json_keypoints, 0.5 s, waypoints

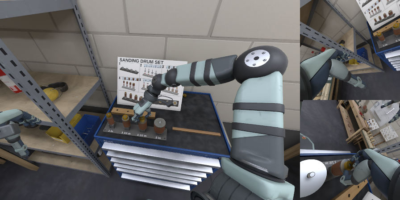R 455 -132 103, 0 0 -100, -10 99 0, 19, tips 14 17 90, 14 62 91, 5 36 62, -8 33 55. L 399 198 272, 1 -1 -100, -100 0 -1, 81, tips 13 10 103, 18 -89 104, 3 -89 105, -11 -90 102. Base. Camera 130 -33 549, 67 -29 -68, -39 -92 0
{"right": {"points": [455.5, -132.8, 223.4, 457.2, -151.7, 103.3, 453.2, -112.7, 103.5], "thumb": [13.6, 17.2, 90.4], "index": [13.7, 61.7, 91.2], "middle": [4.7, 36.4, 62.0], "ring": [-8.0, 33.5, 54.9]}, "left": {"points": [397.6, 198.5, 392.4, 348.5, 197.8, 271.9, 449.1, 197.6, 273.0], "thumb": [12.6, 10.3, 103.3], "index": [17.7, -89.0, 104.3], "middle": [3.4, -89.5, 105.3], "ring": [-10.6, -90.1, 102.1]}, "base": [0.0, 0.0, 0.000]}

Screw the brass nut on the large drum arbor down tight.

{"right": {"points": [455.2, -130.5, 222.8, 469.7, -142.7, 102.7, 439.8, -117.3, 102.9], "thumb": [13.8, 17.4, 90.3], "index": [13.3, 61.1, 91.5], "middle": [4.7, 36.6, 61.5], "ring": [-8.0, 33.5, 55.0]}, "left": {"points": [397.8, 200.1, 392.2, 348.7, 199.4, 271.7, 449.3, 199.1, 272.7]}, "base": [0.0, -0.1, 0.000]}
